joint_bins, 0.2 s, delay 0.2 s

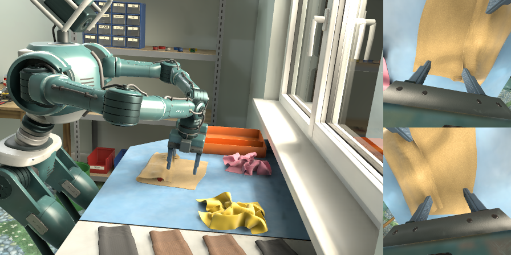R joints 89 31 -99 95 97 -78 -27, 452 -97 778, -11 10 -99, 99 -1 -11, 75. L joints 88 21 -98 88 97 -78 -24, 455 36 775, -11 -10 -99, -99 0 12, 76. Torso joints 269. Base. Camera 541 -1229 1242, -6 96 -28, 100 7 6

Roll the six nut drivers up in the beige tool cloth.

130 131 127 130 123 128 131 143 130 126 127 125 123 128 128 145 128 128 128 128
